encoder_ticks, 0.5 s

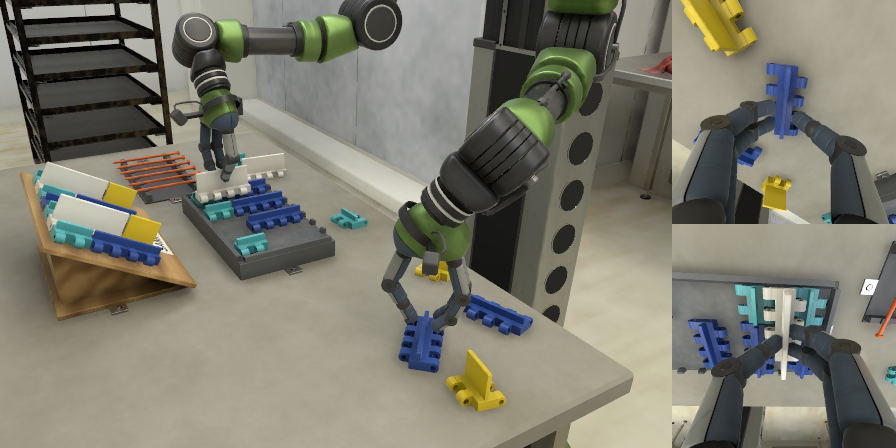R joints 6 0 93 38 -101 81, 453 -198 98, 0 -2 -100, 14 -99 2, 2, tips 0 -9 145, 12 12 146, -12 8 147. L joints 29 -15 100 40 -75 99, 372 305 51, 0 0 -100, 72 -70 0, 18, tips 0 18 146, 12 -17 147, -12 -17 146. Torso joints 826. Base. Camera 802 807 482, -46 -78 -42, -86 50 1
2119,2052,3102,2483,895,2969,2,0,-9,145,12,12,146,-12,8,147,2377,1875,3181,2498,1195,3179,18,0,18,146,12,-17,147,-12,-17,146,826,0,0,2048

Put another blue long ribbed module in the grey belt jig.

2114,2054,3064,2472,930,2953,0,0,-1,142,12,7,144,-12,1,144,2380,1887,3128,2506,1226,3149,1,0,8,146,12,-8,147,-12,-9,146,826,0,0,2048
